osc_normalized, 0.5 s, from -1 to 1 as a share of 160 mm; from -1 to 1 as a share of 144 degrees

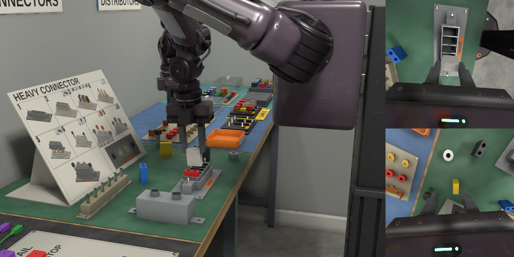R 478 -213 133, 0 0 -100, -50 87 0, 47. L 337 28 107, -7 -8 -99, -100 1 7, 36. Base. Camera 11 1108 464, 28 -92 -26, -96 -29 0

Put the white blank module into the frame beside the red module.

[0.001, -0.002, -0.001, 0.000, 0.000, 0.000, 0.14, 0.017, 0.018, -0.100, 0.006, 0.001, 0.000, 1.00, 0.000, 0.000, 0.000]
